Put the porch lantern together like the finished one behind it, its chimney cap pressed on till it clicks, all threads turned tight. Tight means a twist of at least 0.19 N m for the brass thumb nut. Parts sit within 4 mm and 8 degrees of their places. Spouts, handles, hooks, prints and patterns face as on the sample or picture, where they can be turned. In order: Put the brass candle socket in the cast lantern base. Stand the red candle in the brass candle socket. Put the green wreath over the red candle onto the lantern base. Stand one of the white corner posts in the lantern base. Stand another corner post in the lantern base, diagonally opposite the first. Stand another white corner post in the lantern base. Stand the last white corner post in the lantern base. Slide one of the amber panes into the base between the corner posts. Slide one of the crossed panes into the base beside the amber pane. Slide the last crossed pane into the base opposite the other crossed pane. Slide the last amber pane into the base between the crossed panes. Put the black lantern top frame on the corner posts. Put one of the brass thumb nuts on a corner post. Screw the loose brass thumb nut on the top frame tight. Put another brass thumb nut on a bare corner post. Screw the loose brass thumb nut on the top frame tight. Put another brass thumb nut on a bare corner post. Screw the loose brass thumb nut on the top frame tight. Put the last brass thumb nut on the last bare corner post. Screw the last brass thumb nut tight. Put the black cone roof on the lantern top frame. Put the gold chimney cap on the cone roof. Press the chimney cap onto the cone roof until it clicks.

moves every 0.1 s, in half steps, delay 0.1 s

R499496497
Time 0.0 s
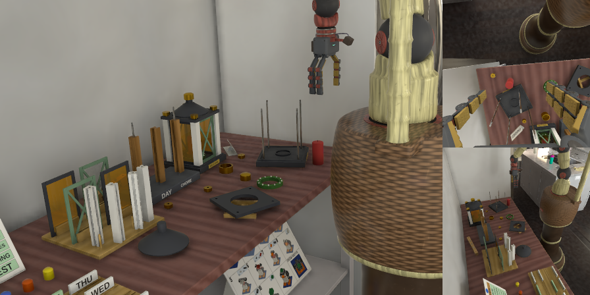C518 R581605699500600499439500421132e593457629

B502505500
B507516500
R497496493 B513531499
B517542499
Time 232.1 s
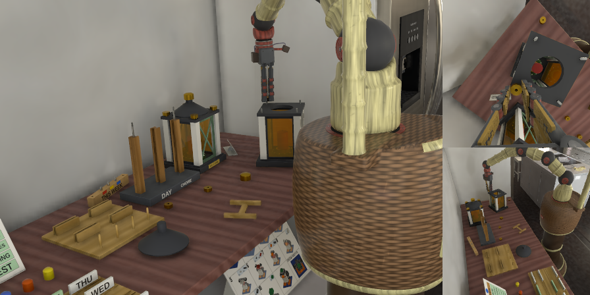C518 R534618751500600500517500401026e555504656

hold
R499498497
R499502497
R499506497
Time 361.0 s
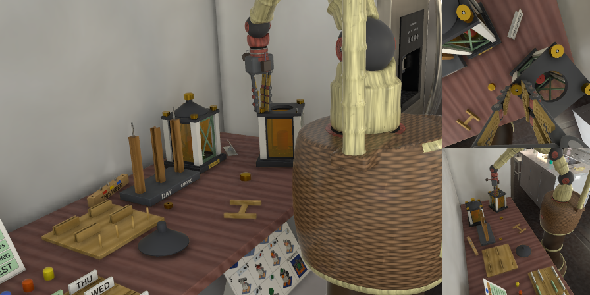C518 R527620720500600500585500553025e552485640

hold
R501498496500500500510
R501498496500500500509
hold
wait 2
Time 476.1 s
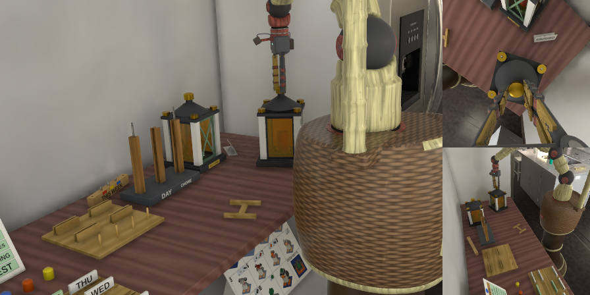C518 R546606732500600500490500599035e562482642

R501500496
hold
hold
R499498497501500498532
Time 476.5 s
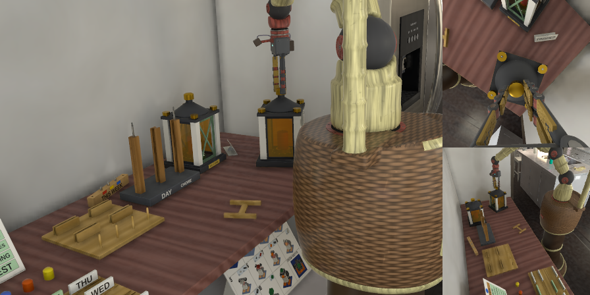C518 R546607732500600500490500599035e562482642

hold
R499498497500500500500
hold
hold
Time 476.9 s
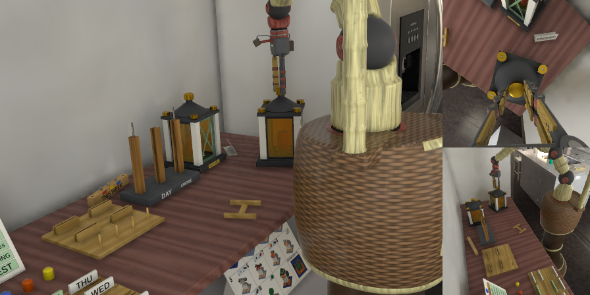C518 R546607732500600499490501599040e562483643

hold
hold
hold
hold
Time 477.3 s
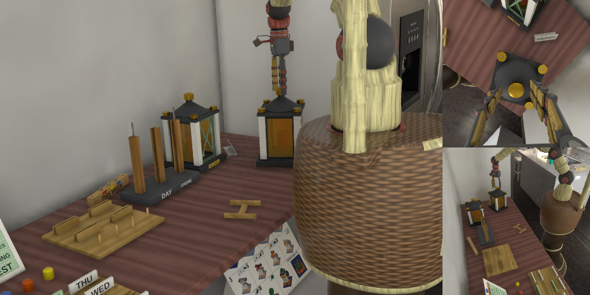C518 R546607732500600500490500599067e562483643

hold
R501488496
R501472496
R501450496
R501428496
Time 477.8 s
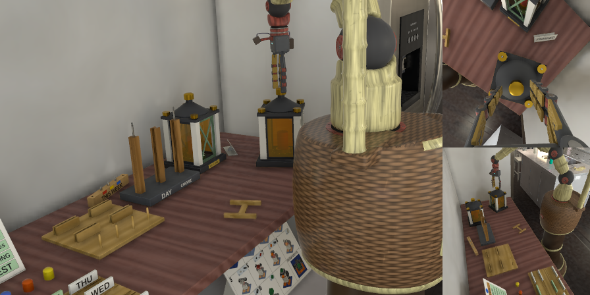C518 R546604732500600500490500599067e562481642

R501416496
R501416496
R499428497
R501448498
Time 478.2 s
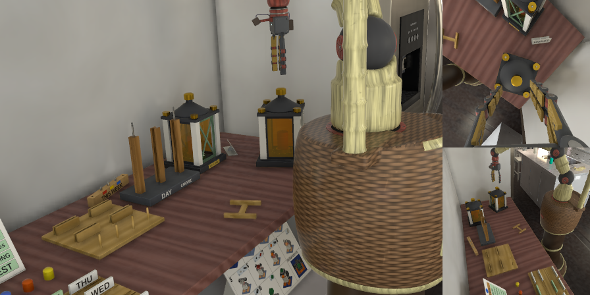C518 R546587732500600500490500599067e563474637

R501470498
hold
hold
R499496494
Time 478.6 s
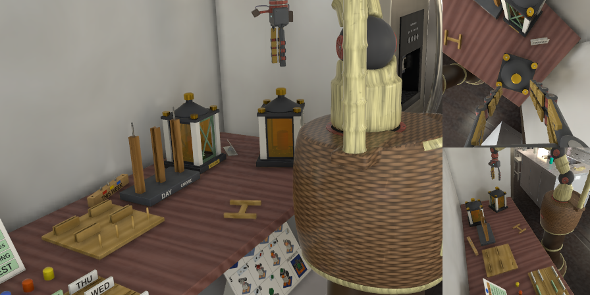C518 R546582732500600500490500599067e563472635

hold
hold
hold
hold
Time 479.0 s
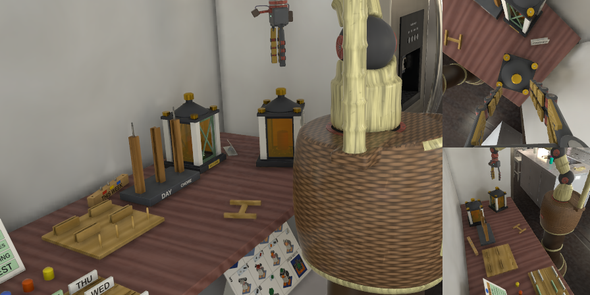C518 R546582732500600500490500599067e563472635

R501496496
hold
hold
hold
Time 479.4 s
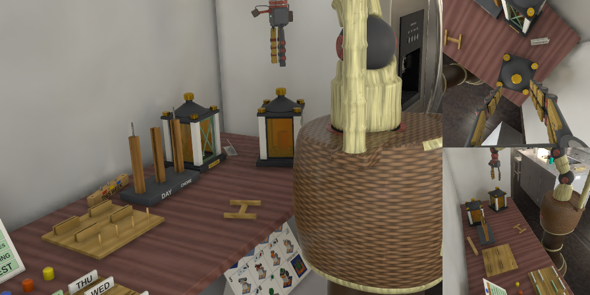C518 R546582732500600500490500599067e563472635

hold
hold
hold
hold
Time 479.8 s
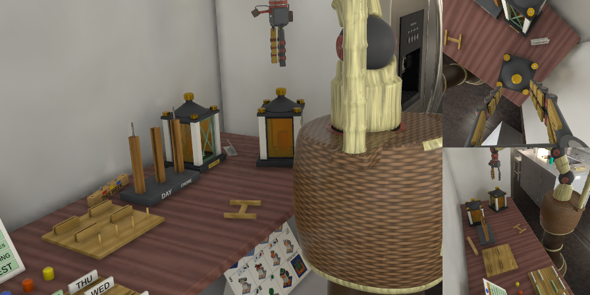C518 R546582732500600500490500599067e563472635

done
